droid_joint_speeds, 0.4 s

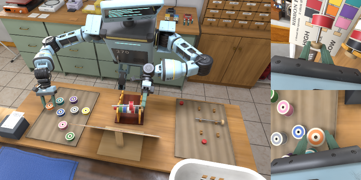R joints 79 71 -54 98 -105 61 11, 571 -433 65, 47 15 -87, 23 -97 -5, 51. L joints 119 46 -96 128 -160 81 6, 579 169 205, 92 0 -40, -40 -7 -91, 30. Torso joints 388. Base. Camera 1169 232 955, -67 -12 -73, -18 98 0

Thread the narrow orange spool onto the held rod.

[0.34, -0.38, 0.03, -0.20, 0.60, 0.40, 0.62, 0.63, 0.02, 0.00, 0.01, 0.01, 0.01, 0.01, -0.01, 1.00, -0.005, 0.000, 0.000, 0.000]
